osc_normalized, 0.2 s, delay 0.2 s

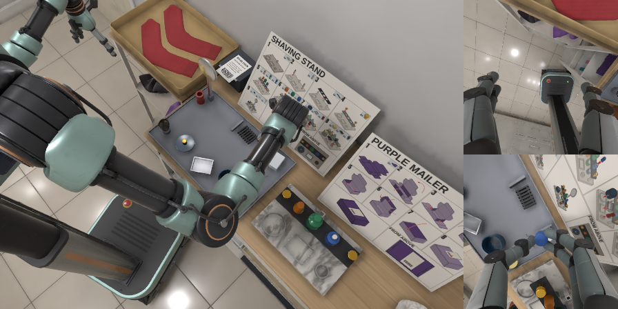R 463 -464 165, 19 15 -97, 71 -70 3, 11, tips 0 -16 145, 12 13 146, -12 11 147. L 491 230 189, 0 0 -100, 0 -100 0, 126, tips 0 75 145, 12 -74 147, -12 -74 147. Base. Camera 6 -569 1032, 36 20 -91, 47 -88 0

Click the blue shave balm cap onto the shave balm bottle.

[-0.162, -0.302, 0.009, -0.009, 0.002, -0.191, 1.00, 0.000, 0.000, 0.000, 0.000, 0.000, 0.000, 0.000, 0.000, 0.000, 0.000, 0.000, 0.000, 0.000, 0.000, 0.000, -1.00, 0.000, 0.000, 0.000, 0.000, 0.000, 0.000, 0.000, 0.000, 0.000, 0.000, 0.000, 0.000]
